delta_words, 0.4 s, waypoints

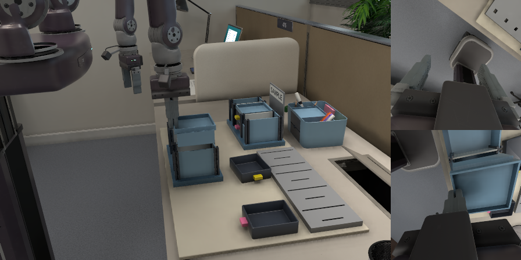R -76 338 870, 0 100 -1, 99 0 15, 2. L -254 357 1300, -1 100 -1, 49 0 -87, 94. Base. Camera 534, -2 39 92, 100 5 0

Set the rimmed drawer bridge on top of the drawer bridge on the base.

R left 11 up 17 away 87 tipaway 1 close 2 L right 0 tipaway 0 B500500500
